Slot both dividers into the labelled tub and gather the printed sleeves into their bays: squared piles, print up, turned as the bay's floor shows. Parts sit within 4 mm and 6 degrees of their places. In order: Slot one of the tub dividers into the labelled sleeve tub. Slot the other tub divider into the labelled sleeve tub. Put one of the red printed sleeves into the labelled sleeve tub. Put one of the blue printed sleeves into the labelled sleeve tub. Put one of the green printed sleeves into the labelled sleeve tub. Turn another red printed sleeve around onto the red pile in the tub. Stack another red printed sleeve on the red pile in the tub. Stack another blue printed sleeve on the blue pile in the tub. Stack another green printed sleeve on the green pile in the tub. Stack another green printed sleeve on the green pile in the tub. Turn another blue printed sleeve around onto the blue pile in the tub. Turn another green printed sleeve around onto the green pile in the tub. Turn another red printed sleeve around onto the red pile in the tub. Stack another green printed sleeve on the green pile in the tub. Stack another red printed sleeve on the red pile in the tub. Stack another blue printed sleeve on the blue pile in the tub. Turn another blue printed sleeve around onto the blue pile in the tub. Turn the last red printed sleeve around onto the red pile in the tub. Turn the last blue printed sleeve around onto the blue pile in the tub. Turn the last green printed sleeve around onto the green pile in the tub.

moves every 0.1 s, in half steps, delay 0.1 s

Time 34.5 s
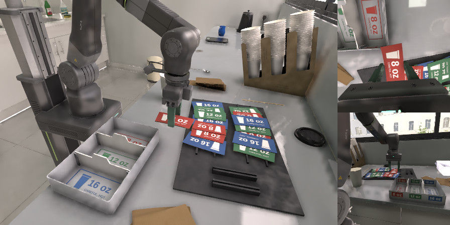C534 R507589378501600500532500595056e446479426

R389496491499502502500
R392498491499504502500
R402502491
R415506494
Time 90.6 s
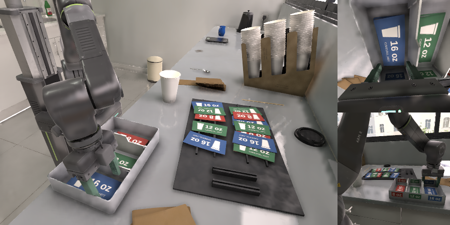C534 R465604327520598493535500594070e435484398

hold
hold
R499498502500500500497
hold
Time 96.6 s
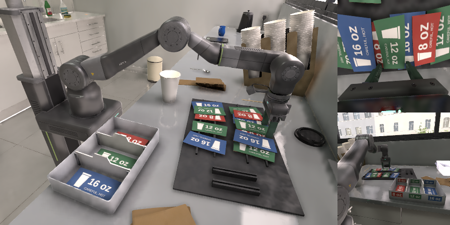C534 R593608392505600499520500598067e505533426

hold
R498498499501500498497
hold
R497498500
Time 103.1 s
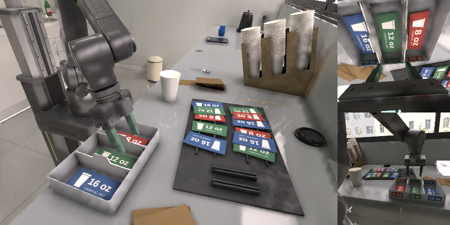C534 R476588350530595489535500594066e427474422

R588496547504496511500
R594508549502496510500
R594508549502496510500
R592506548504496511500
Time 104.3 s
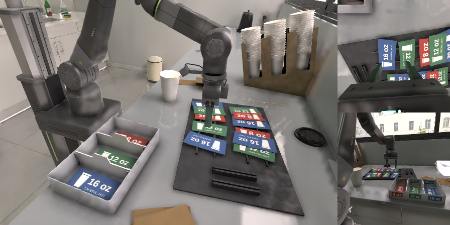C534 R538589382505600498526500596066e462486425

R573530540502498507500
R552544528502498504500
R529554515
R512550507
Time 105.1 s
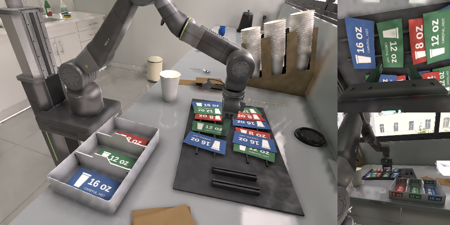C534 R553605390500600500525500597066e481500426

hold
hold
R497498497
hold
hold
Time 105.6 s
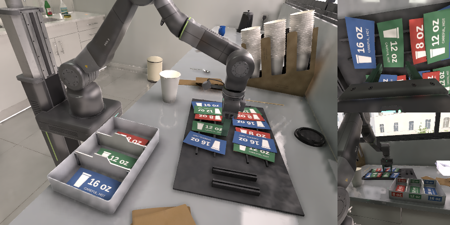C534 R553605390500600500525500597066e481500426

hold
R496506502
R496512502
R497514500
R497510500
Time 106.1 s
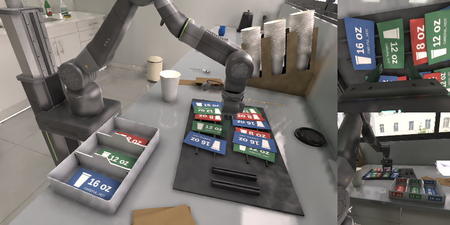C534 R553606390500600500525500597066e481500426

hold
R499500502
R499500502500502500497
hold
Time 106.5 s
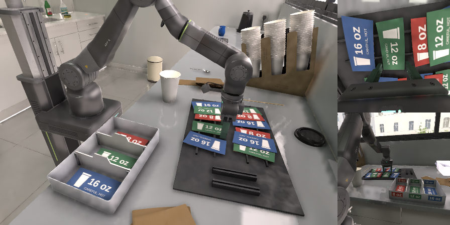C534 R553608390500600500525500597066e482501425

hold
hold
R497498500500498500497
hold
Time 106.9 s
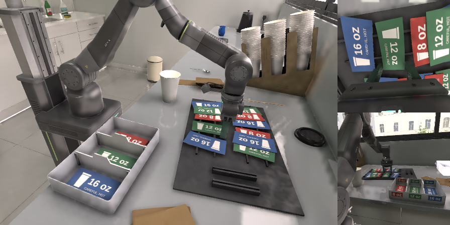C534 R553608390500600500525500597063e482501426

R497496500
R499484502
R497468500
R496442499501502498500
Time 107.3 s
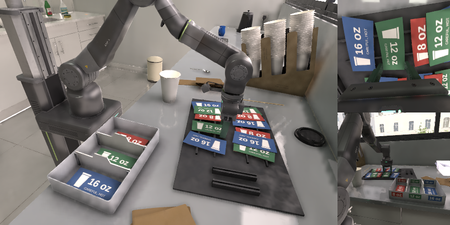C534 R553607390500600500525500597062e481500426

R489420494500502497500
R467416484498502496500
R443426472498504496500
R422452460499504494500
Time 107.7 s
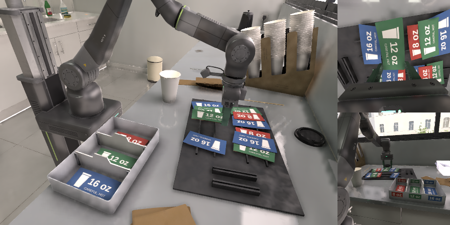C534 R551594389501600500525500597062e473493427

R407478453499504494500
R401492451498504496500
R401494451498502496500
R404496451498502496500
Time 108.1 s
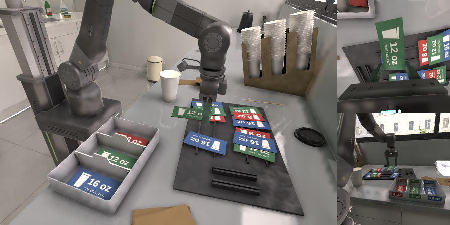C534 R530585379506600499529500596062e458484425

R404496451498504496500
R401496451498504496500
R401496451497504495500
R402494452497504495500
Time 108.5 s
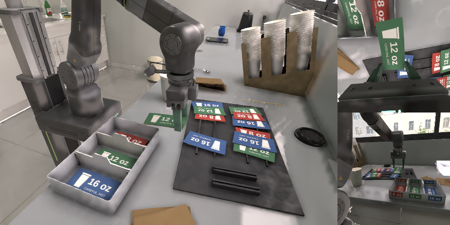C534 R509585367510599498531499595062e445479423

R402494452498504496500
R402496452498504496500
R404498454498504496500
R419506461497502497500
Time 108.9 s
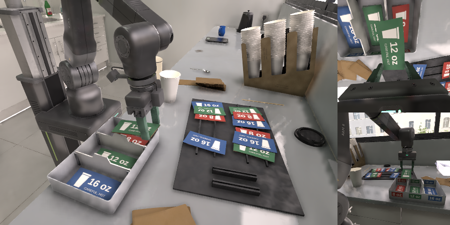C534 R488584356514599496534499594062e434476422

R438518471498502499500
R465532482
R483542492
R496542499
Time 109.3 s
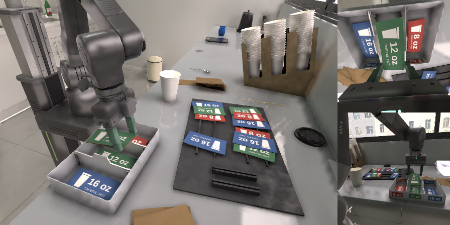C534 R474588349516599495535499594062e430475419

R499536502
R499520502
hold
hold
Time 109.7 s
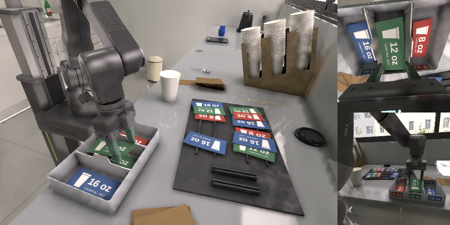C534 R473596349516599495535499594062e433477415

hold
hold
R500500503
R502500504
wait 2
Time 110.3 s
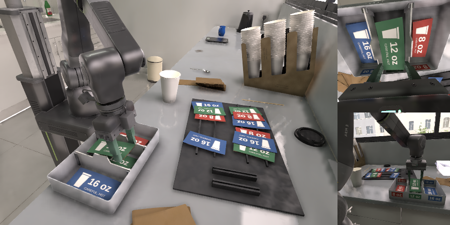C534 R473596349516599495535499594062e433477415

hold
R499508502498502499500
R499518502497502497500
R499528502
R500534500
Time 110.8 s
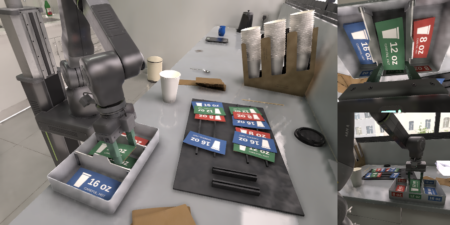C534 R473598349516598493536500593062e433477415

R500528500
R499518502500500500504
hold
hold
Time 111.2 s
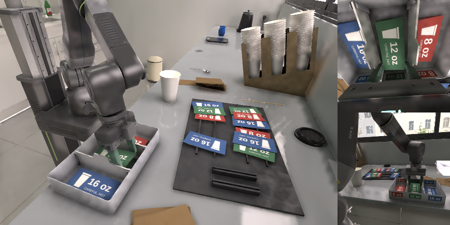C534 R473604349516598493536500593062e436479411

hold
hold
hold
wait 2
R499482502
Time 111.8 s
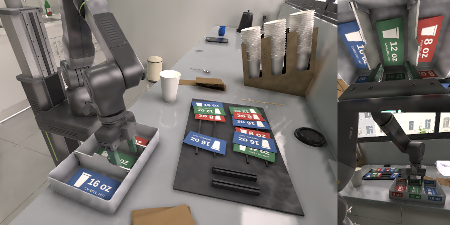C534 R473604349516598493536500593066e436479411

R499460502
R499438502
R505426504
R528430513502500501500
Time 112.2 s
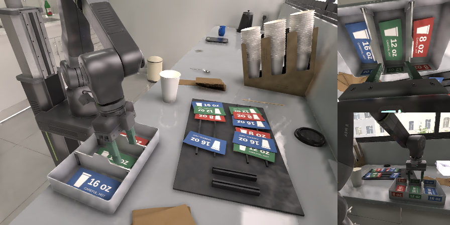C534 R473594349517598493536500593066e433477415

R558446523502500504503
R586474530502498507500
R598498535503498505500
R604508537502498504500
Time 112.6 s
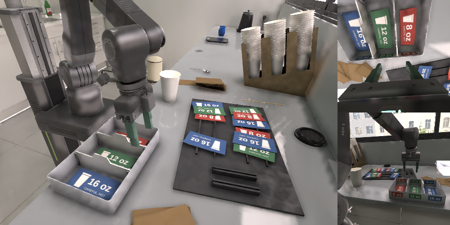C534 R488585354513599495535500594069e434476421

R602508538502498504500
R604506537502498504500
R602506536502500504500
R601506537502498504503
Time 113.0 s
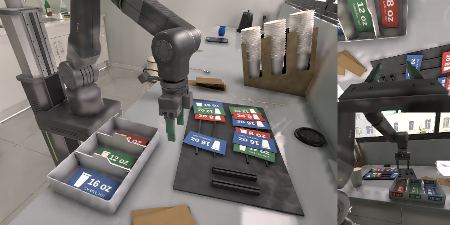C534 R508587361510599496535500594069e446480420

R601506537502498504500
R601506537502498504500
R601506537502498504504
R601506537503498505500
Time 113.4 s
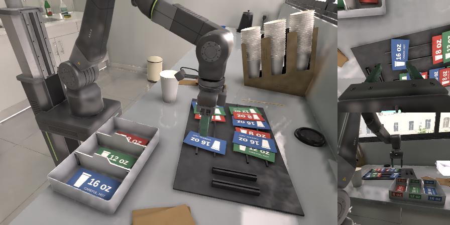C534 R534588370505600498533501594073e461487420

R601508537
R598516535502500504500
R587524532502498504500
R564542523
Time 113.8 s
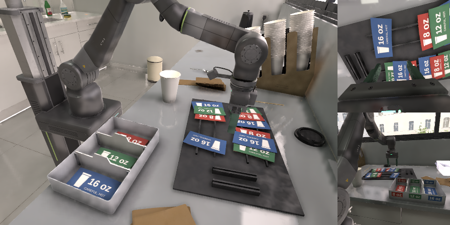C534 R556591378500600499533500595073e478499421

R538554513
R518552507
R505542504
R499522502500500500500
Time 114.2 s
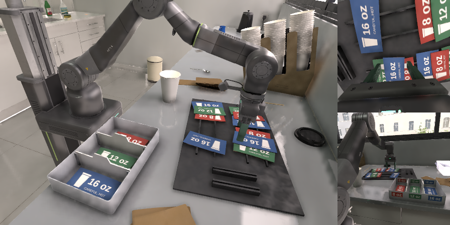C534 R564601380500600500532500595073e487508421

hold
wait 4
R497500500
R496500499
hold
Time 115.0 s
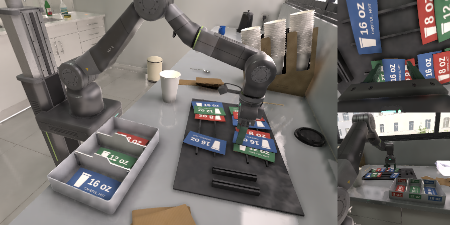C534 R564605380500600500532500595073e488509420

hold
hold
R500504503
R500512503
R499514502
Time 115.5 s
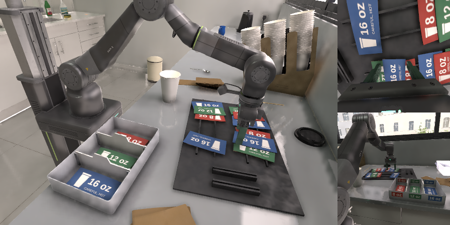C534 R563605380500600500532500595073e488509420

R499510502500500500497
hold
hold
R498500499500500500497
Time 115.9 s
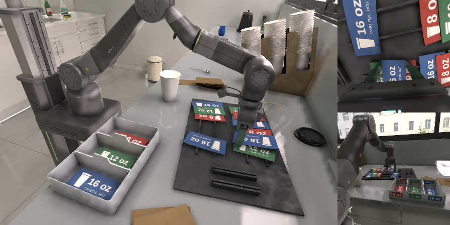C534 R564607380500600500532500595070e489510420

hold
hold
R497498500
R497486500
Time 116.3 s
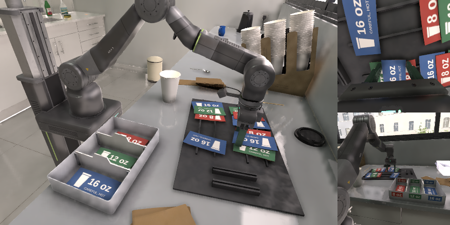C534 R564607380500600500532500595069e489510420

R497468500500504500500
R497442500500518500500
R490422497500536500500
R467416484502556501500
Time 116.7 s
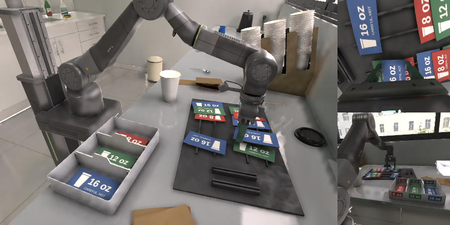C534 R564601380500600500537500593069e487508420

R443426469504574501500
R423452459506582502500
R409478453506582502500
R405492449506582499500
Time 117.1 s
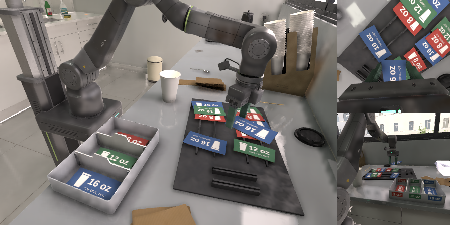C534 R552586374500600503579498562069e477499418

R405494449506582499500
R404496451506582499500
R404498451504582498500
R405496449503582497500
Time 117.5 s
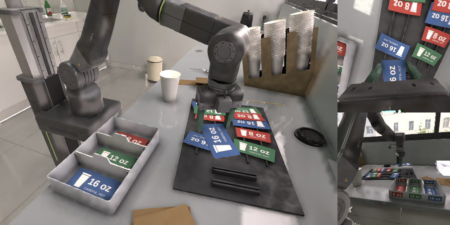C534 R532585363503600507600496503069e464490414

R405496449503582497500
R404496451503582497500
R404496451503582497500
R405496449501582496500
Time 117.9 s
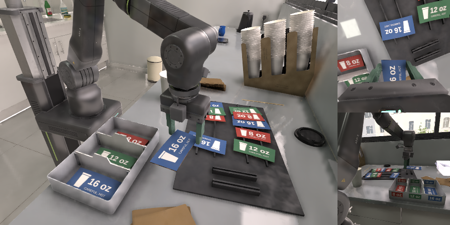C534 R511584351510599505582494443069e451484412

R405496449501582496500
R405496452500582497500
R405496452500582497500
R404494451498582496500
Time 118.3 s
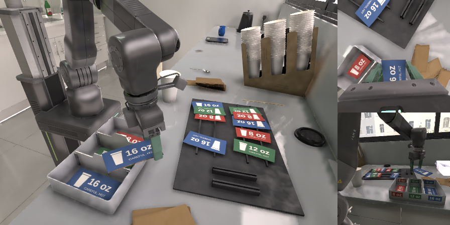C534 R492584341515599499540494409069e440480411

R408498452497578497500
R423508462497564497500
R441518471496548499500
R464532484497526500500
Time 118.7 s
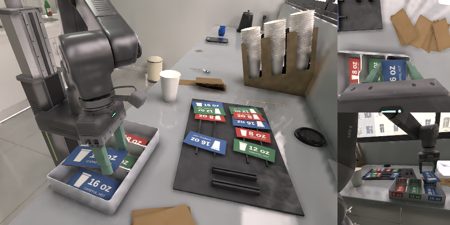C534 R470584329514598489476492403069e432479410

R485540493
R496542499
R499534502500500500500
R500520503
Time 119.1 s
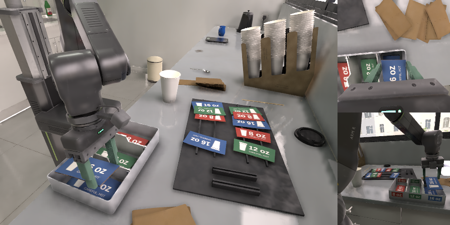C534 R466591326513598486465491407069e433480406

hold
hold
hold
hold
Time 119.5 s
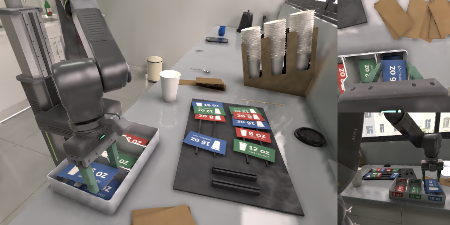C534 R466595326513598486465492407069e434481404

hold
R499498504
R501498506
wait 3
R499500502498500499500
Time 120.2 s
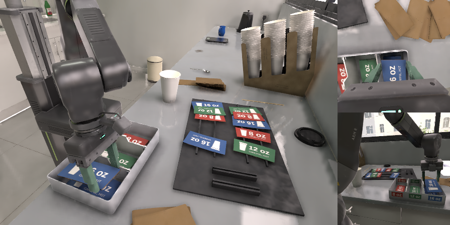C534 R466595327513598486465492407069e434481404

R497504503497500495500
R496506502496498492500
R495506503496498492500
R498504506
